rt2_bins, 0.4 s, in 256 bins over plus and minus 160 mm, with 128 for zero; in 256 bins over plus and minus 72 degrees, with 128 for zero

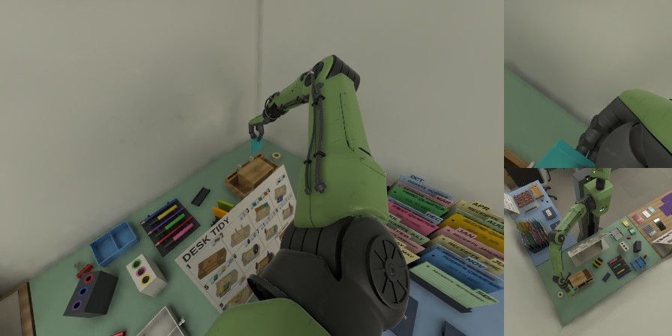R 529 -581 195, -4 0 -100, 100 1 -4, 5, tips 16 35 124, 24 55 125, 7 54 125, -10 43 55. Base. Head -49 46. Camera 104 -61 682, 46 -52 -72, -75 -66 0

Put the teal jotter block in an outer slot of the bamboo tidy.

0 128 128 123 128 128 128 255 128 128 128 128 128 128 128 128 128 128 128 128 128 128 128 128 128
